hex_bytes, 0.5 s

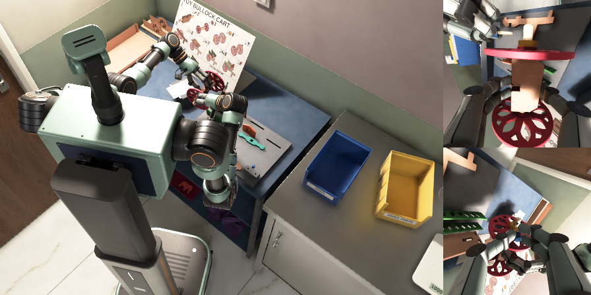R -74 1152 991, -53 63 57, -77 -63 -2, 4, tips 0 -11 145, 12 9 144, -12 12 147. L -62 1173 1086, 62 70 -37, -59 72 37, 42, tips 0 44 146, 12 -15 146, -12 -15 146. Base. Camera 1367, 0 83 56, 100 0 0

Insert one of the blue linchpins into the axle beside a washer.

8208018C97FA82B800FFF8008008008008008008008008007FE7FD803800800800C95800800800800800800800800800800800800
